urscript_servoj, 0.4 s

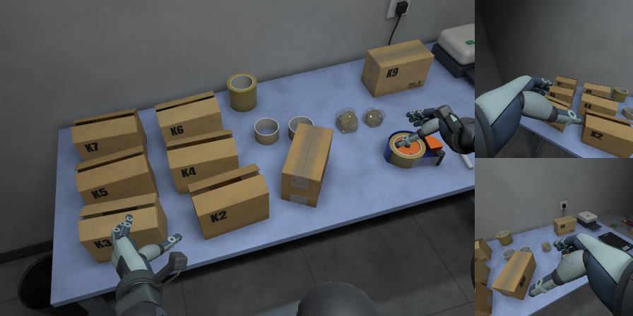R joints 162 38 66 115 71 -7 50, 488 -145 363, 49 56 -67, 70 -71 -9, 81, tips 13 -10 103, 18 89 104, 3 90 105, -11 90 102. L joints 170 -9 -84 121 -76 -7 37, 393 400 374, 65 -47 -60, -67 -73 -16, 81, tips 29 1 105, 19 -95 102, 3 -96 104, -11 -92 102. Torso joints 592. Camera 34 299 970, 63 -11 -77, -26 -96 -7
servoj([2.8273, 0.6637, 1.1484, 2.0029, 1.2412, -0.1302, 0.8744]) # right
rq_move(0) # right
set_thumb([0.013, -0.010, 0.103]) # right
set_index([0.018, 0.089, 0.104]) # right
set_middle([0.003, 0.090, 0.105]) # right
set_ring([-0.011, 0.090, 0.102]) # right
servoj([2.9615, -0.1595, -1.4589, 2.1083, -1.3338, -0.1222, 0.6531]) # left
rq_move(0) # left
set_thumb([0.029, 0.001, 0.105]) # left
set_index([0.019, -0.095, 0.102]) # left
set_middle([0.003, -0.096, 0.104]) # left
set_ring([-0.011, -0.092, 0.102]) # left
set_torso([0.592])

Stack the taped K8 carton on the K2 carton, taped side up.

rq_move(124) # left
set_thumb([0.059, -0.071, 0.075]) # left
set_index([0.029, -0.122, 0.080]) # left
set_middle([0.004, -0.130, 0.084]) # left
set_ring([-0.019, -0.124, 0.078]) # left
